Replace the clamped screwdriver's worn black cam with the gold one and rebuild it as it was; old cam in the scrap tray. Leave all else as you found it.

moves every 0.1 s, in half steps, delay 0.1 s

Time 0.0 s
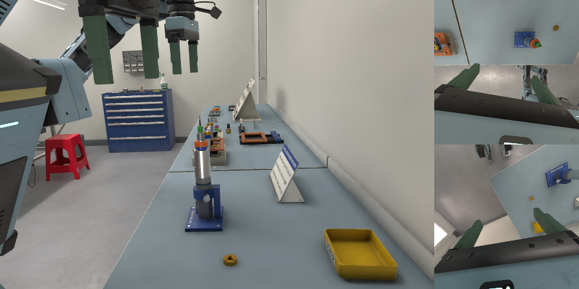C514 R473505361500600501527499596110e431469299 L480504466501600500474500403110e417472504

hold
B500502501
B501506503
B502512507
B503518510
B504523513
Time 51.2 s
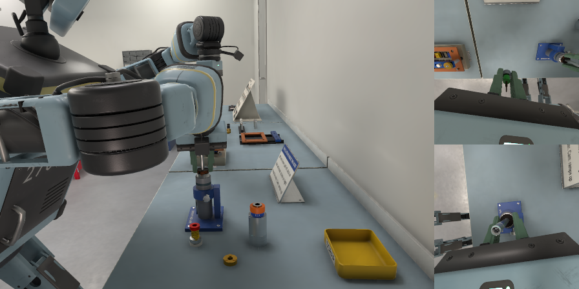C514 R489563439497589545600500508026e474515339 L495530494500600500474500404017e450499551

R500452500
R500436500
R498428499e495454504
R498424499
R500424500
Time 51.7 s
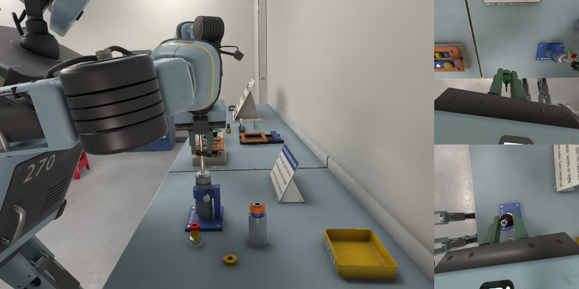C514 R489550439497589545600500508026e473507340 L495530494500600500474500404017e450499551

R501432498499500502500
R510438494500504500500
R520450488500508500500
R539474478500514500500
R556496469500518500500
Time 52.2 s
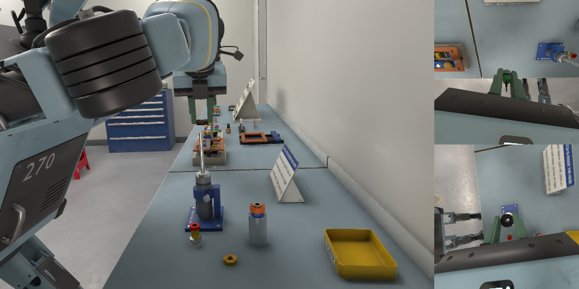C514 R492532437498589545600500505026e472498341 L495530494500600500473500404017e450499551

R568518462500524500500
R577530458500528500500
R582540453501532498500
R583546452501534498500
R586550451500534500500
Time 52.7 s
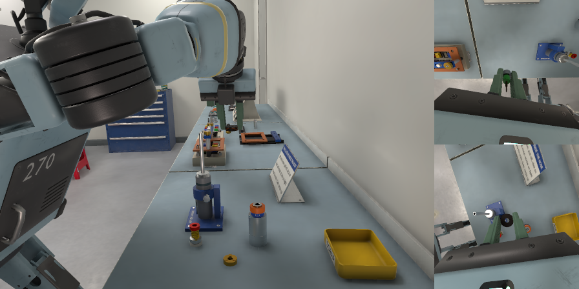C514 R511537427508589544598500482026e471501336 L495530494500600500473500404017e450499551

R585548452500532500500
R586550451500532500500e502514496
R586548451501534498500e503516499
R584546450499534497500
R584546450499532497500
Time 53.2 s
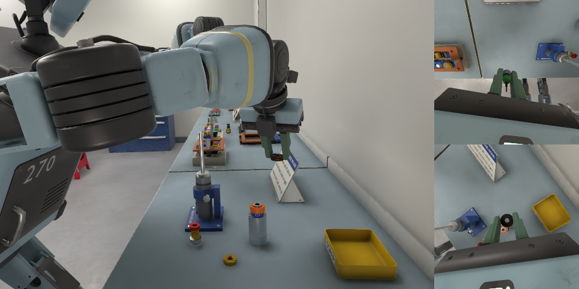C514 R534551413521589540588501452026e472507334 L495530494500600500474500404017e450500551

R585550452500532500500
R585552452500534500500
R582554453501532498500
R577560455501530498500
R566572463500526500500
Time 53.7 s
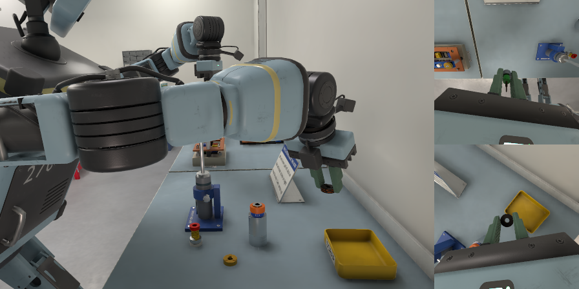C514 R557565399532589532569500428026e474515340 L495530494500600500474500404017e450500551

R552578471498520499500
R531568485499512497500
R512548495
R503524499
R501508503500500500500
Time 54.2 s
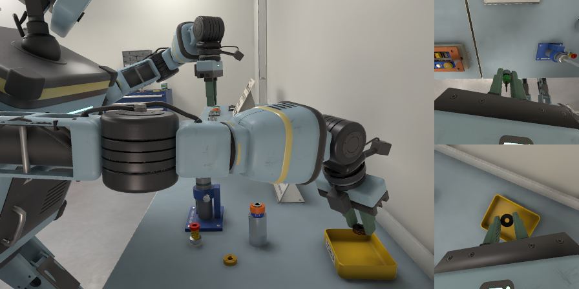C514 R568582392538589526557500418026e476525351 L495530494500600500473500404017e450500551

hold
hold
R500502500
R500518500
R500534500
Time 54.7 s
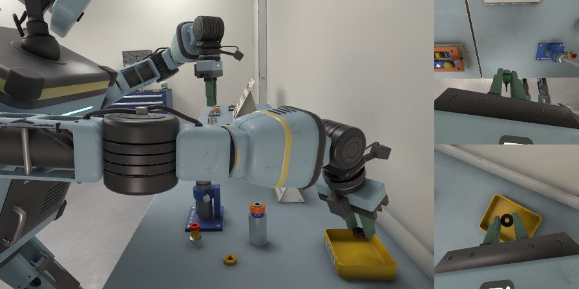C514 R568584392538589526557500418026e476526352 L495530494500600500473500404017e450500551

R500542500
R502542501
R502532501
R500522500
R500510500
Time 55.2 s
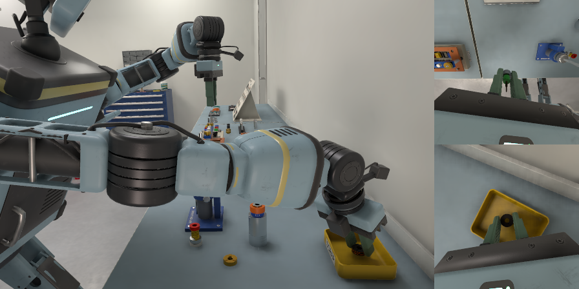C514 R568594392537589526557500418026e475531355 L495530494500600500474500404017e450500551

hold
hold
R500502500
R500504500
hold
hold
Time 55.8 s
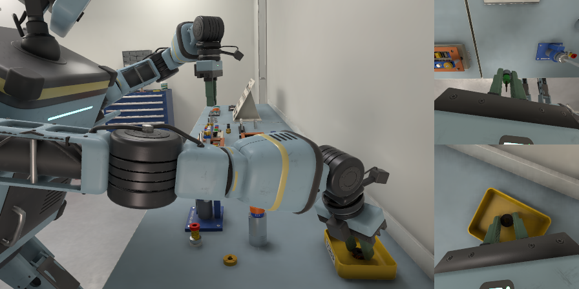C514 R568595392538589526557500418026e475532356 L495530494500600500473500404017e450500551

R500502500
R500502500500500500512
R500500500
R500500500
hold
R500496500
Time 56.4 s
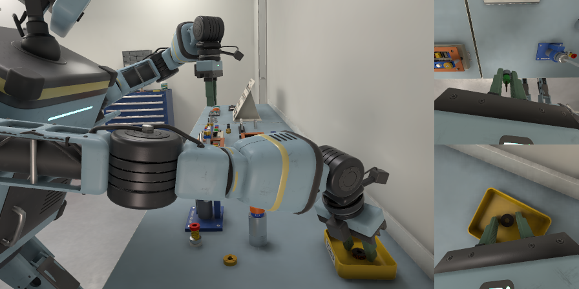C514 R568595392538589526557500418038e475532356 L495530494500600500474500404017e450500551

R500482500500494500500
R497464501500486500500
R493438501500478500500
R486426501500470500500
R466442500500468500500
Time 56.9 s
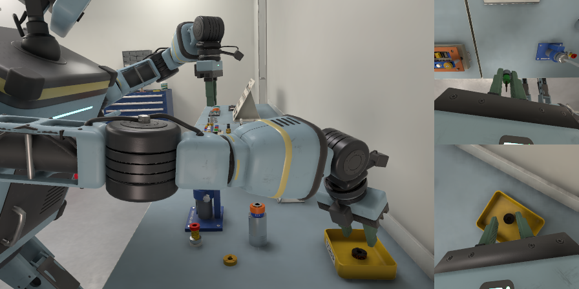C514 R567585392534589530567499425038e476529353 L495530494500600500473500404017e450500551

R444470502501470503500
R427486501501470503500
R409494501500468500500
R397502501500466500503e470494409
R394504502500464500500
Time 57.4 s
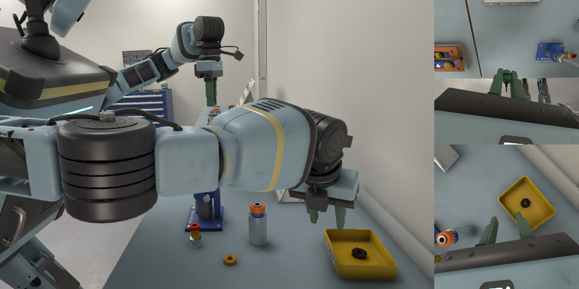C514 R549578393524589538586499449038e472524333 L495530494500600500473500404017e450500551

R393502504501464503503
R393504501501464503500
R394504502499464502500
R394504502499464502500
R402510501501466503500
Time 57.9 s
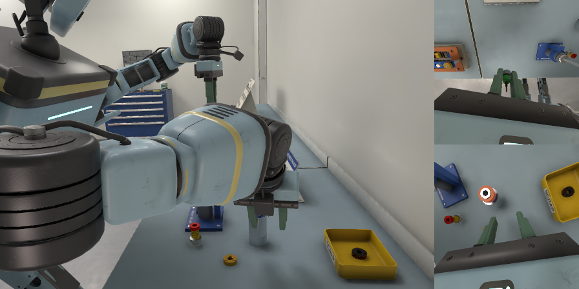C514 R517578394508589544599499483042e462524312 L495530494500600500473500404017e450499551

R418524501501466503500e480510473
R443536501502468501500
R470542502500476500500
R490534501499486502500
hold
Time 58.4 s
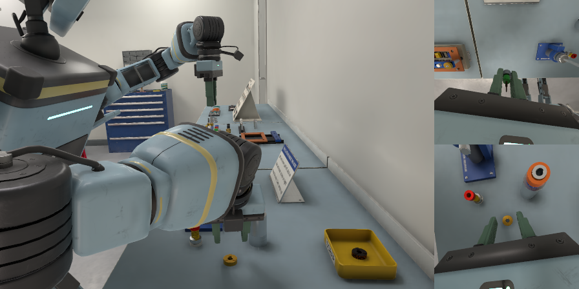C514 R504586394498589545600499507042e459528309 L495530494500600500474500404017e450499551

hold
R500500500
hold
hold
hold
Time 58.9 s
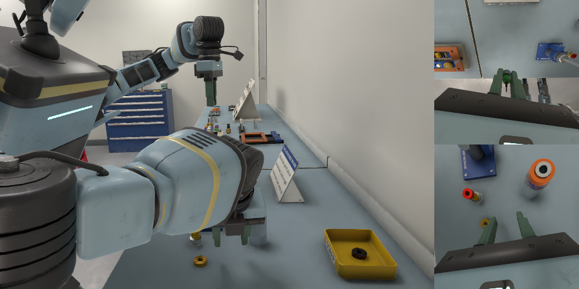C514 R504587394496589545600500508042e459529309 L495530494500600500473500404017e450499551

hold
R488500498
R470502497
R446504494
R431504493
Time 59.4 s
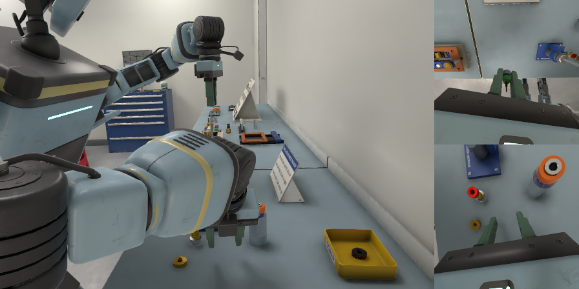C514 R499587394496589545600500508042e458529308 L495530494500600500473500404017e450499551

R440504493
R461502497
R480500499
hold
hold
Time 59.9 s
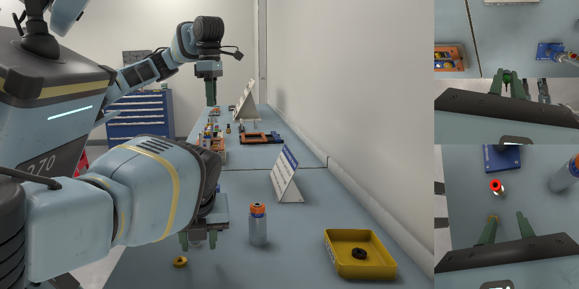C514 R488588393497589545600500508042e453529302 L495530494500600500474500404017e450499551

hold
R486510501
R470520502e491502491
R454530500
R450534500
R466532500
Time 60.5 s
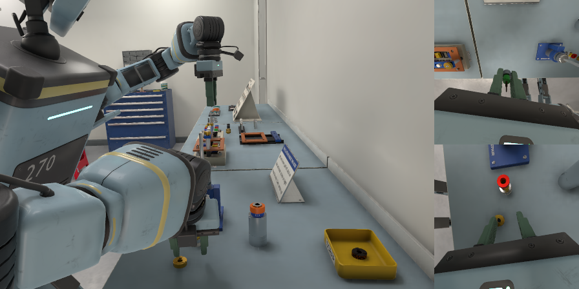C514 R482592393496589545600500508042e451530300 L495530494500600500473500404017e450499551

R488524501
R498514499
R500510500500500500503
R500510500500500500503
hold
